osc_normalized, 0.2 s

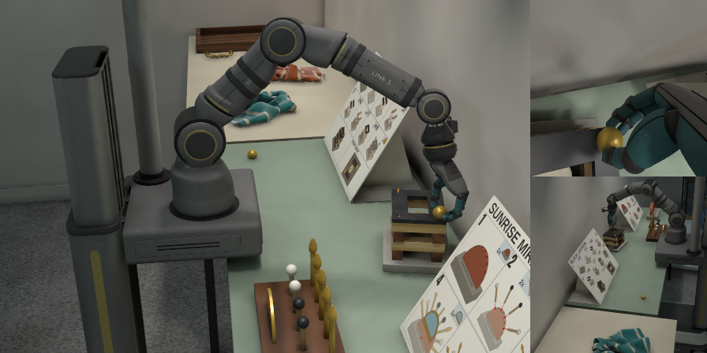R 539 -125 138, -19 30 -94, 48 -80 -35, 19, tips 6 23 104, 19 52 104, 4 55 105. Base. Camera 100 -1430 836, 6 91 -42, 100 -8 -3

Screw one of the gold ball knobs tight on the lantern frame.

[0.000, 0.000, 0.000, 0.000, 0.000, 0.000, 0.89, -0.011, -0.049, 0.031, 0.003, 0.034, 0.013, -0.001, 0.014, 0.001, 0.000, 0.000, 0.000]
